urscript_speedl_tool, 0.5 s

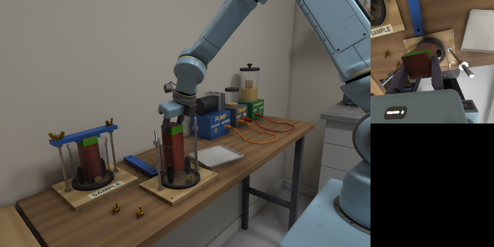R -34 224 749, -25 93 25, 69 -1 72, 46. Base. Camera 406, -1 28 96, 100 4 0

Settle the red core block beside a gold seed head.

speedl(in_tool([-0.006, -0.001, 0.007, 0.00, 0.00, 0.00]), a=5)
rq_move(121)
set_base([0.000, 0.000, 0.000])
